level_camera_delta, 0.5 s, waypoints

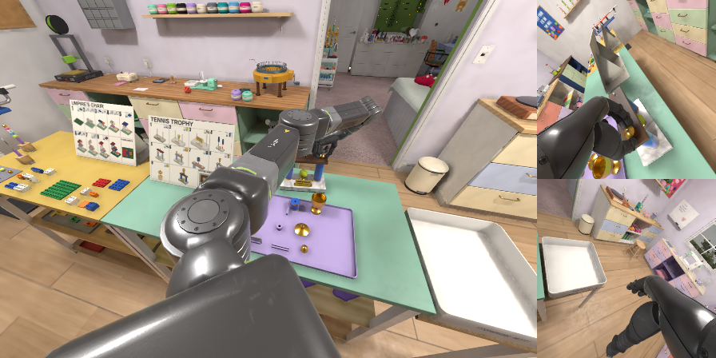R 503 232 -87, 0 100 0, 91 0 41, 96, tips 15 -12 123, 21 106 124, 4 106 125, -13 107 122, -28 104 102. L 215 447 628, 0 100 0, 98 0 -19, 21, tips 15 -29 124, 24 -65 125, 7 -65 126, -10 -40 66, -21 -39 60. Base. Head 66 42. Camera 612, -1 68 73, 100 2 0

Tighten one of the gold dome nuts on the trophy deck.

R499500500500500500500t500500500 L500501500500601499480t502474490i498512495m499514493r500500497l500500497 B500500500
